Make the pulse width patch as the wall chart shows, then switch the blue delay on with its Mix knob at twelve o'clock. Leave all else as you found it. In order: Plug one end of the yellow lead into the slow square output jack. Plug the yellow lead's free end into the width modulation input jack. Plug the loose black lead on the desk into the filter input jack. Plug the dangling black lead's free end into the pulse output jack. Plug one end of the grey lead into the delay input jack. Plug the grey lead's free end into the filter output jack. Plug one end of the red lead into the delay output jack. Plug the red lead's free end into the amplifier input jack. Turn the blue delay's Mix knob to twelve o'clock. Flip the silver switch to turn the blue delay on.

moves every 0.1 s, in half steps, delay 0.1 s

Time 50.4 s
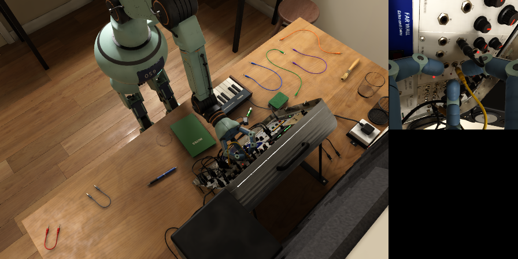C560 R535719350553505416481403482023t500479633i517510633m484509632e482635430

Ri501496499
Rt500498503i500495499
Rt500499502
hold
Rt500500501
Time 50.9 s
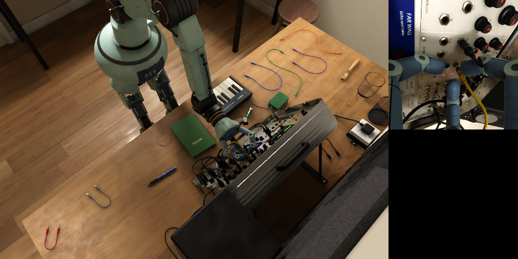C560 R535719351553506416482403482022t500480635i516510633m484509632e482635430

R508502492496500501500
R508500492499500504500t500501500i501495499
R506498491504498507500
R506498493509494513500
R503498497514492516500t500500499
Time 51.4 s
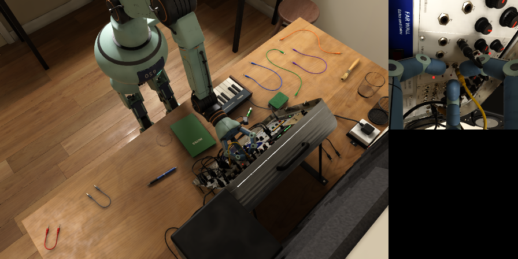C560 R536718350555513417488404477020t500481634i515508632m484509632e480631431

R502494499518490519500
R500492500519490522500t500501498
R500492500520490524500t500501499i502498500
R501494498521490522500i502499501m500501501
R501494498519490520500
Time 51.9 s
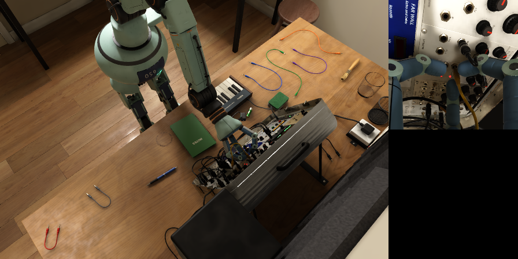C560 R536717350557538427508409459018t500482633i515506631m485509632e474621435

R499494498516492519500i503500501
R501496498511496513500i503501501
R501498498508498508500i503502502
hold
Ri502502502
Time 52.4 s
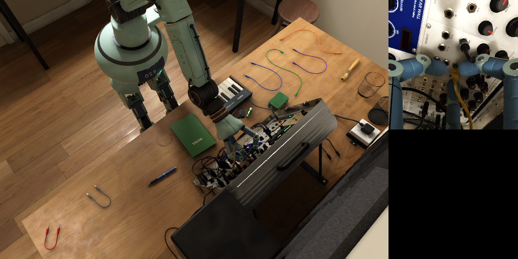C560 R535717350556550434519415452019t500482633i516507632m485509633e471617437

hold
hold
R502500501t500505500i496499501m505497500
Ri495499500
Rt500505500
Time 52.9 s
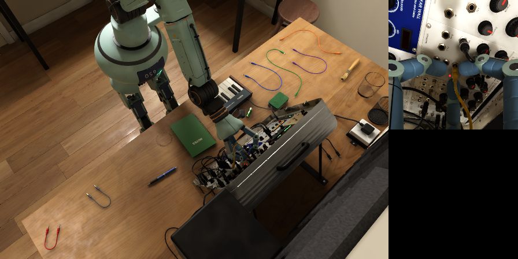C560 R535717350556550434519415452013t500486633i513507633m487508633e471617437

Rt500504500i495498500m505497499
Rt500504500i496498500m505497499
Rt500504500i496498500m500500499
Rt500505500i500501500
Rt500503500
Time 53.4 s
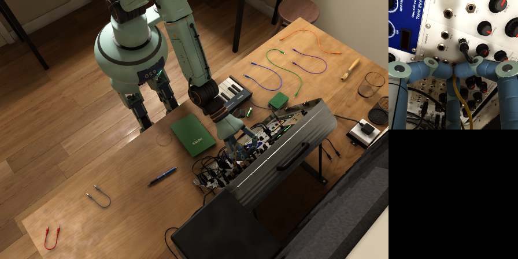C560 R536717350555550434520415452005t500491633i510504633m489506633e471617437

Rt500503497i493497496m508496496
Rt500508493i486493490m515491490
Rt500512489i480489483m520488483
Rt500511491i482491485m518490485
Rt500509493i485493488m515491488
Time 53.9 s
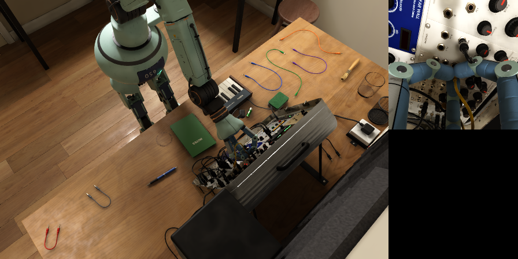C560 R536716350555550434519415452002t500493631i509504632m491505632e471617437

Rt500508494i485493489m515492489
Ri485493488m515491488
Rt500510492i483492486m517490486
Rt500511491i481491484m519489484
Rt500512490i480490483m520489483
